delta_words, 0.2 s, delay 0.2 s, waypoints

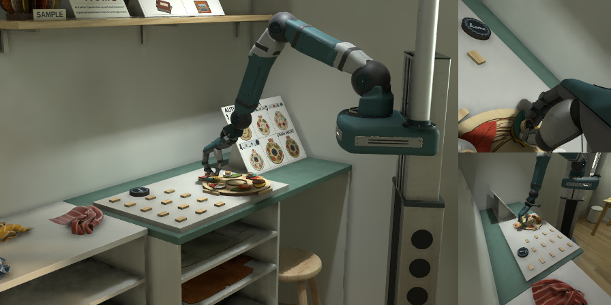R -56 607 2190, 1 100 -1, -81 1 59, 15, tips 16 31 125, 23 62 125, 7 62 125. Base. Camera 676, 0 24 97, 100 0 0

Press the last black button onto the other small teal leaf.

R right 2 down 3 away 1 ccw 1 close 15t501507498i500497499m500496498 B500500500
